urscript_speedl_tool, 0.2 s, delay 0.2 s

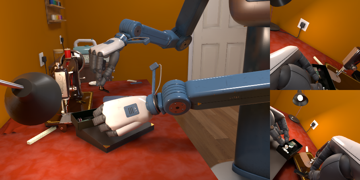R -149 250 979, -25 96 -15, -66 -28 -69, 0, tips 21 58 176, 23 76 179, 9 64 89, -14 61 79, -31 59 72. L -122 321 791, -54 45 72, 80 -1 61, 0, tips 21 -51 176, 22 -82 178, 9 -62 105, -14 -57 94, -30 -55 85. Camera 402, -1 28 96, 100 2 0

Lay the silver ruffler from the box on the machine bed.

speedl(in_tool([-0.053, 0.001, 0.030, -0.09, -0.20, 0.61]), a=5) # right
rq_move(255) # right
set_thumb([0.000, 0.000, 0.000]) # right
set_index([0.000, 0.000, 0.000]) # right
set_middle([0.000, 0.000, 0.000]) # right
set_ring([0.000, 0.000, 0.000]) # right
set_little([0.000, 0.000, 0.000]) # right
speedl(in_tool([0.001, -0.001, -0.002, 0.00, 0.00, 0.00]), a=5) # left
rq_move(253) # left
set_thumb([0.000, 0.000, 0.000]) # left
set_index([0.000, 0.000, 0.000]) # left
set_middle([0.000, 0.000, 0.000]) # left
set_ring([0.000, 0.000, 0.000]) # left
set_little([0.000, 0.000, 0.000]) # left
